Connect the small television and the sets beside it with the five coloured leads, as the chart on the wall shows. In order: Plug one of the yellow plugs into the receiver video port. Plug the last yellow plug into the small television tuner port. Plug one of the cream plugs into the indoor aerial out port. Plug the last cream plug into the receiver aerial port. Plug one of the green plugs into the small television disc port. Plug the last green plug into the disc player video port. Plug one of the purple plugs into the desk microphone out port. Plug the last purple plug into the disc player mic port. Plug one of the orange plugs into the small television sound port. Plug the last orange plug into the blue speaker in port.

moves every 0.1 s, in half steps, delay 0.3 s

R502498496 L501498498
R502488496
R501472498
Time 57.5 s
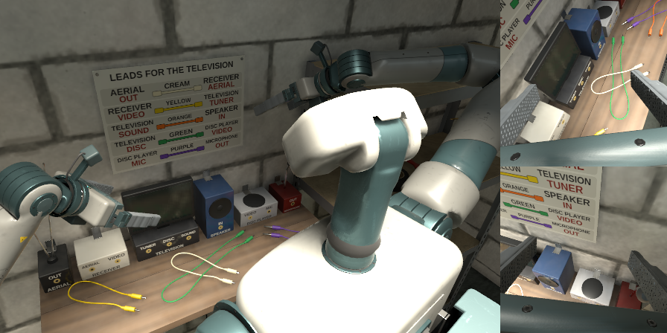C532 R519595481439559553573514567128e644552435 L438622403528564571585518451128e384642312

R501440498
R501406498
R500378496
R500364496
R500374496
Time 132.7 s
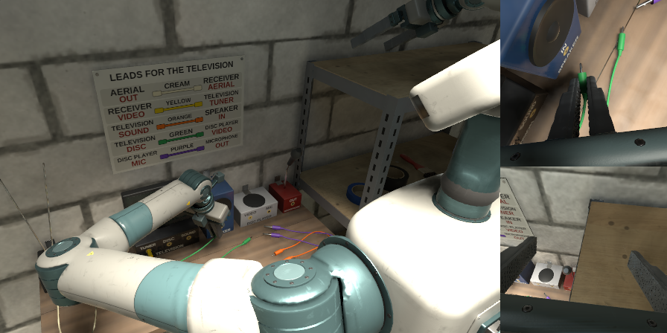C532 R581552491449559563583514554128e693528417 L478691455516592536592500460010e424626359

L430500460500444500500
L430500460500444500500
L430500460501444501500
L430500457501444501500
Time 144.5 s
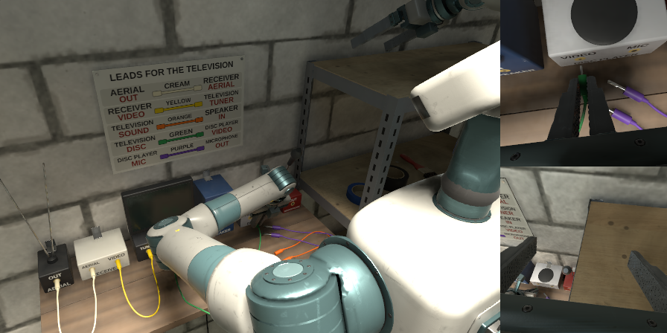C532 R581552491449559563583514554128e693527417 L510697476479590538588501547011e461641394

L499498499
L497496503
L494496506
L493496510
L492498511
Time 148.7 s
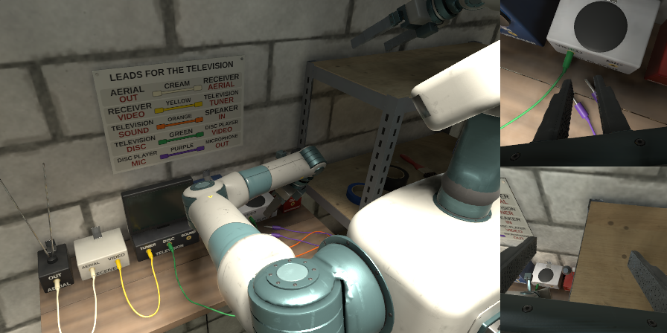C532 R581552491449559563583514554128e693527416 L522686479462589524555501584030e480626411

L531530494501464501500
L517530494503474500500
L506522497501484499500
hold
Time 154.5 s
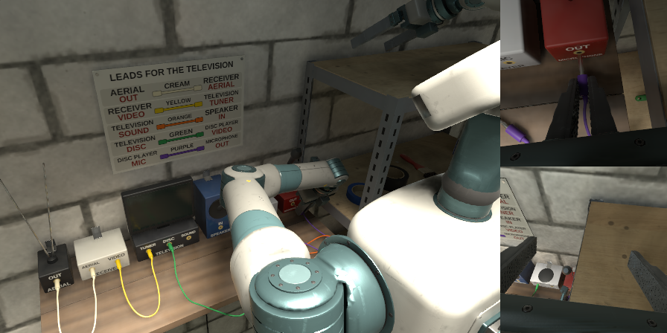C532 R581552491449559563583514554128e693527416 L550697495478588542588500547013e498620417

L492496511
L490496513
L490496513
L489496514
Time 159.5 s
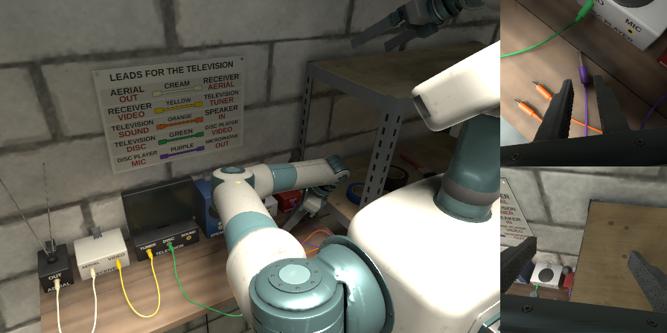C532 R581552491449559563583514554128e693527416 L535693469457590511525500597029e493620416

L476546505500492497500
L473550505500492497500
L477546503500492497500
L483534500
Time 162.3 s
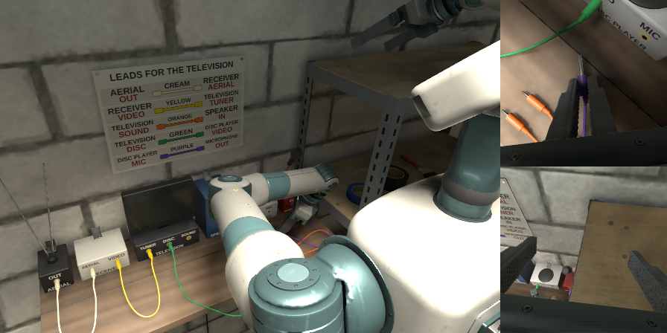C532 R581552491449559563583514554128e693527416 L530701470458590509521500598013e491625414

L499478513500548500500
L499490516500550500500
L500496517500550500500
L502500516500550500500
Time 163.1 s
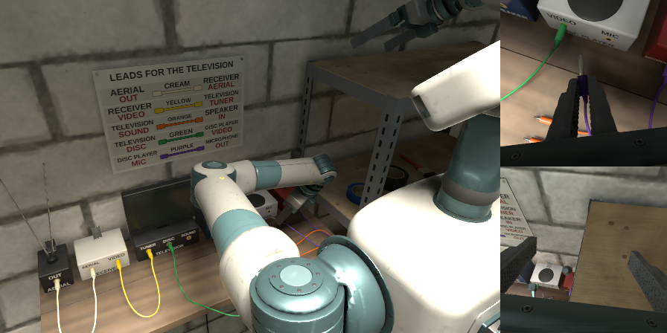C532 R581552491449559563583514554128e693527417 L530691474465590525559500581013e481615414

L493526524504546501500
L491534524503536500500
L492532520503526500500
L493522513503516500500
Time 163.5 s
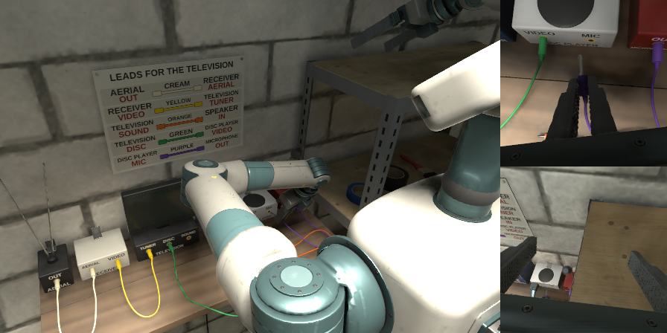C532 R581552491449559563583514554128e693527417 L530692477473590534578500562013e476614412

hold
hold
L499498499
hold
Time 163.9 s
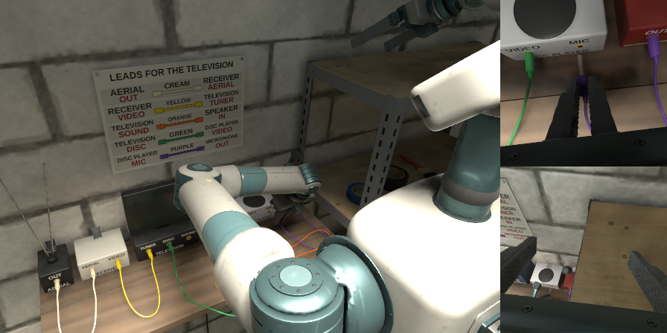C532 R581552491449559563583514554128e693527417 L529697481479590539587500549013e473616411

hold
L499498501
L496498504
L494498509
L493496510
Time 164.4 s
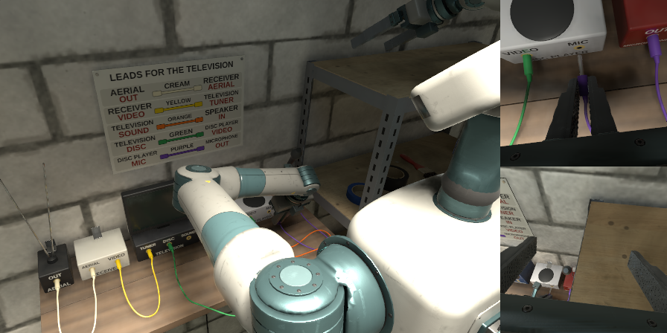C532 R581552491449559563583514554128e693527416 L529697481479589540588499547013e473616410

L493496513
L493496513
L493498513
L492498511
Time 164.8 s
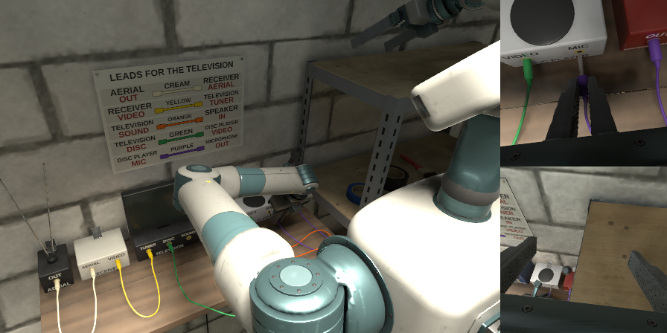C532 R581552491449559563583514554128e693527417 L528697483479589540588499547013e473616411

L492498511
L492496511
L492496511
L490496513e509494506
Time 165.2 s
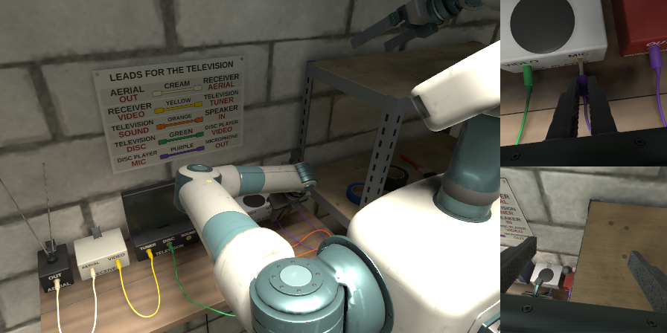C532 R581552491449559563583514554128e693527416 L527697485479589540588499547013e473616411

L489496514
L489496517
L489496514
L490496516
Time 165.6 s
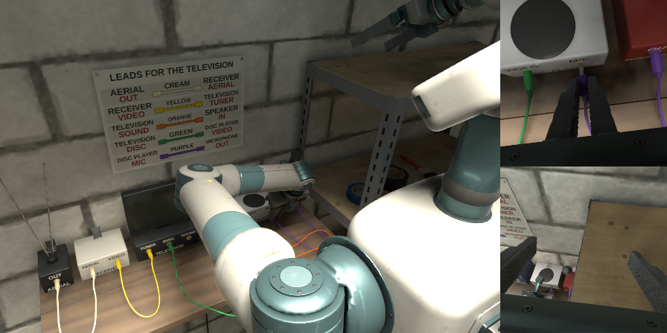C532 R581552491449559563583514554128e693527416 L526697487479590539588499547013e474616411

L488496519
L485496521
L485496524
L486496523
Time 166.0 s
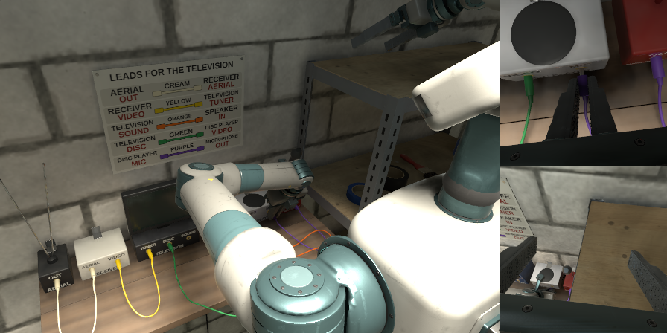C532 R581552490449559563583514554128e693527417 L525697488480590539588500547013e474615411

L490496513
L494496506
L497496500
L500496497
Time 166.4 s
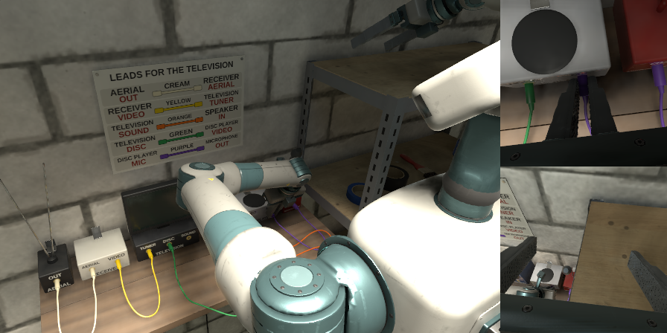C532 R581552491449559563583514554128e693527417 L524697490480590538588500547013e475615411

hold
L499496496
hold
hold
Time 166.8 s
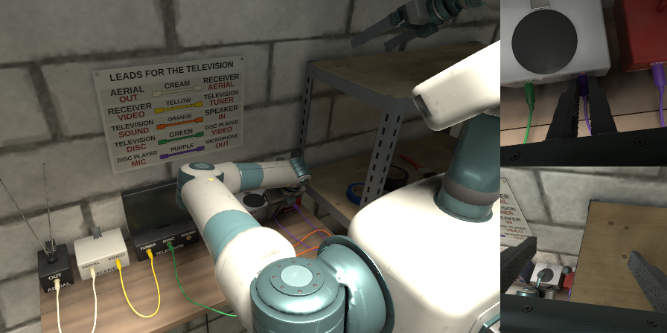C532 R581552491449559563583514554128e693527417 L524697490480590539588499547013e474615411

hold
hold
L500496497501500501516
hold
hold
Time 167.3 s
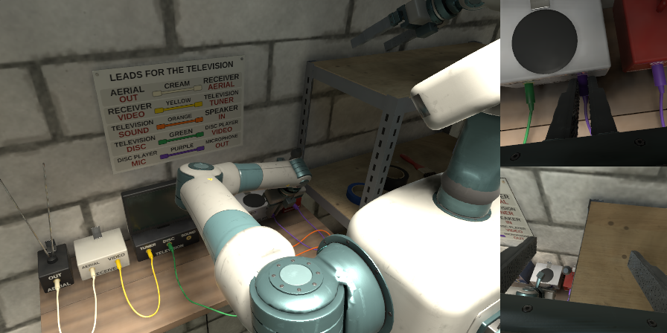C532 R581552491449559563583514554128e693527417 L524697490480590540588499547013e474615411

hold
hold
L500488494
L501474490500498500500
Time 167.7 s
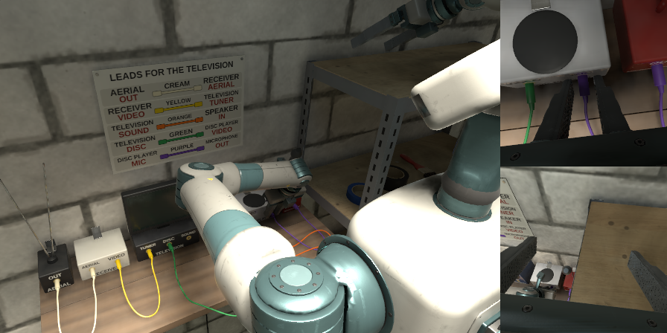C532 R581552491449559563583514554128e693527417 L524697490479589540588499547029e474615411

L505448483500490500500
L508430474500482497500
L511430463499468496500
L512444450497458494500
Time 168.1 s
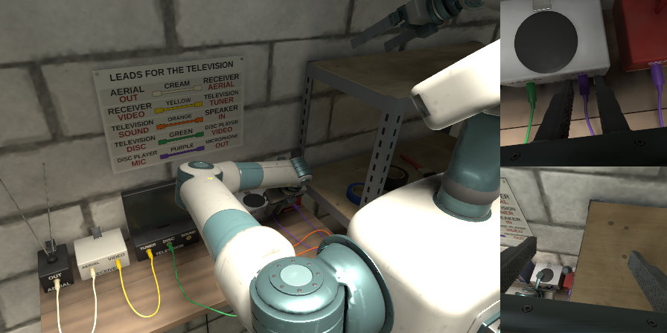C532 R581552491449559563583514554128e693527417 L524695490479589540588500548029e474614411

L513468438497450494500
L514484430497446494500e524504509
L514496425497444494500
L516500423496444493500
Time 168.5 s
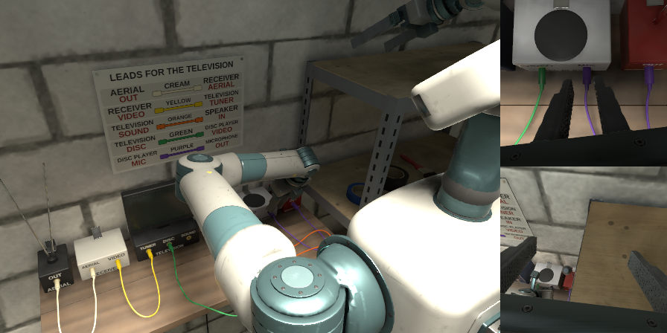C532 R581552491449559563583514554128e693527416 L526686485475590536579498561029e474610412

L514502422496444493500
L516502423494444494500
L516502423494444494500e518516504
L517502422494444494500e519502507
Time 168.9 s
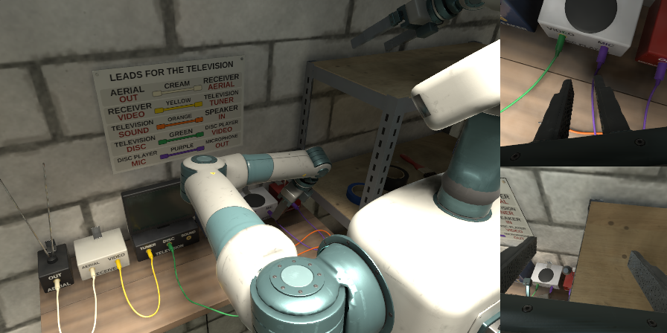C532 R581552491449559563583514554128e693527417 L528685474469592526558497581029e476611413

L517502422497444494500e510498504
L518502420497446494500e513492507
L518502420497444494500e509488506
L518504423496444493500e506496503
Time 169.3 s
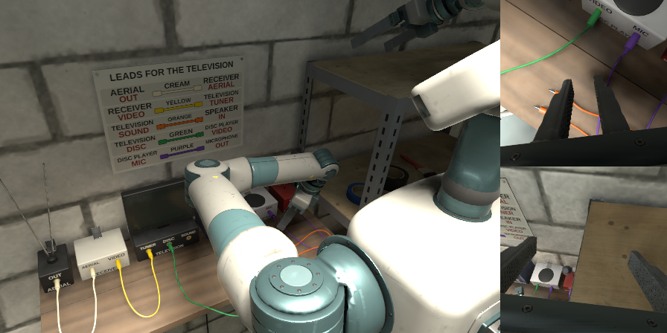C532 R581552491449559563583514554128e693527417 L531686463466593514532497595029e479614413

L517510428496446493500
L516520437496448493500
L512530453496458496500e504550490
L507534470497468497500e505556489
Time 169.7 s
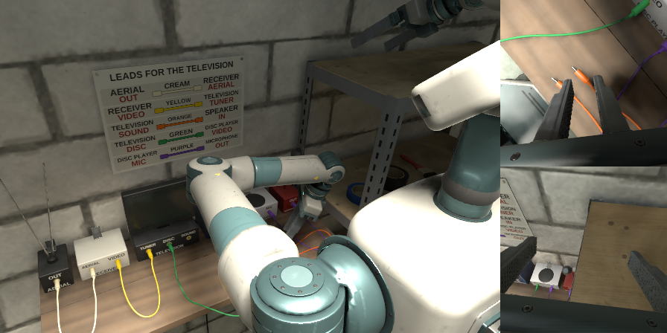C532 R581552491449559563583514554128e693527417 L534686451467594503503498600029e480613414

L503526483497480497500
hold
hold
L500500497
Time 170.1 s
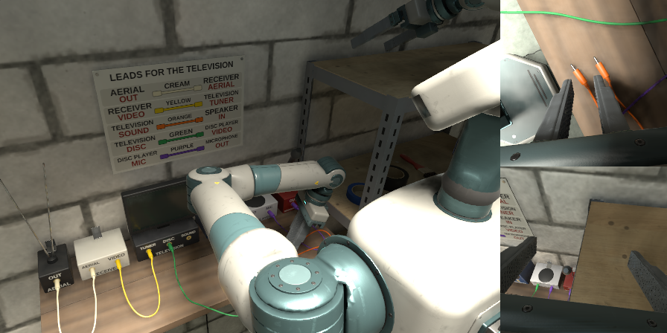C532 R581552491449559563583514554128e693527417 L536691444470595494481500598029e480618413

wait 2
L497508497
L493518496
L486536495503500500500
L481548493
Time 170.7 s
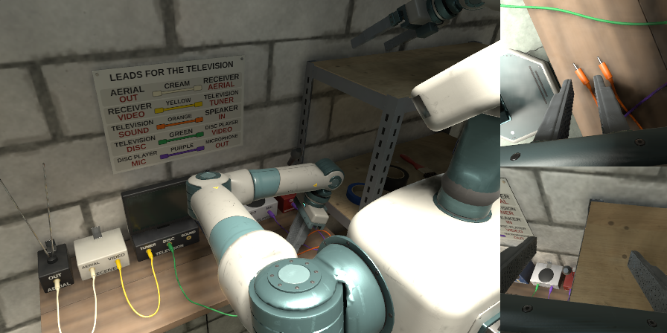C532 R581552491449559563583514554128e693527417 L536692444470595493478501597029e480622412

L481554493
L483550495501500499500
L487538496
L490526496
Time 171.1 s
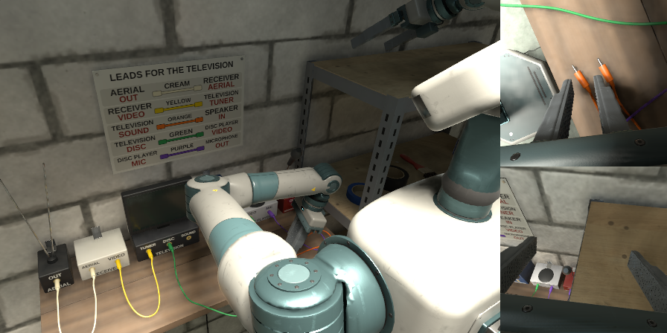C532 R581552491449559563583514554128e693527417 L535697444470595493478500597029e479624411

hold
hold
hold
hold
